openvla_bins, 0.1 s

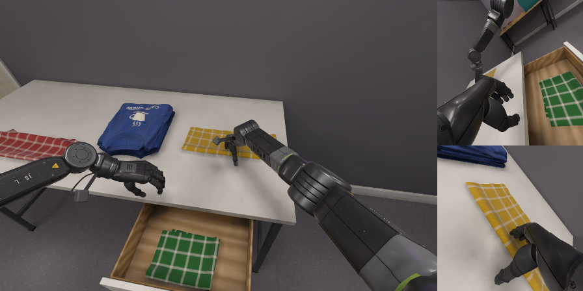R 56 40 875, 2 75 66, -28 -63 72, 95, tips 15 -8 124, 21 102 125, 4 102 126, -12 102 122, -27 98 106. L -214 147 634, 17 67 72, -97 25 -1, 37, tips 15 -21 124, 21 -73 125, 4 -73 126, -13 -74 122, -28 -75 109. Base. Head -3 45. Camera 1485, 0 -71 -71

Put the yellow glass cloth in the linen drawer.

128 128 128 128 128 128 251 128 128 128 128 128 128 128 128 128 128 128 128 128 128 128 128 128 128 128 128 128 99 128 128 128 128 128 128 128 128 128 128 128 128 128 128 128 128 128 128 128 128
